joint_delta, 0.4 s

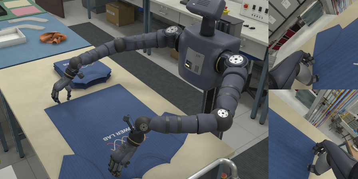R joints 71 45 -71 59 67 -52 15, 717 -386 841, 0 0 -100, 100 0 0, 40, tips 15 20 124, 21 74 126, 4 75 125, -12 75 122, -28 77 109. L joints 73 34 -75 69 52 -60 40, 716 222 841, 0 0 -100, -100 0 0, 40, tips 15 -20 124, 21 -74 125, 4 -74 125, -12 -75 122, -28 -77 109. Torso joints 624. Base. Camera 1155 974 1783, -47 -70 -54, -83 56 0

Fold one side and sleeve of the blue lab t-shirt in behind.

R486494501488497516496501t500500500i500500500m500500500r500500500l500500500 L486495499488492516500501t500500500i500500500m500500500r500500500l500500500 B500500500
